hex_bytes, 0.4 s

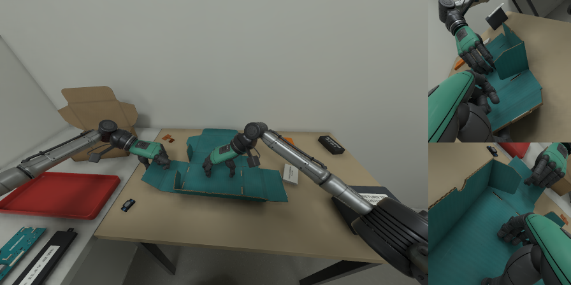R 13 434 343, 0 100 2, -100 0 7, 68, tips 15 5 125, 21 89 125, 4 88 125, -12 90 122, -28 92 108. L -209 421 358, 27 96 -3, -96 27 11, 21, tips 16 -19 107, 18 -66 107, 7 -44 74, -10 -40 66, -21 -39 60. Base. Head 7 29. Camera 451, -1 63 78, 100 2 0

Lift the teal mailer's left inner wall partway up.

80080080080080080048380080080080080080080080080080080080080080080080574B7E95AB801815D1980080080080D85A80B800800800800800800800800800800800800800800
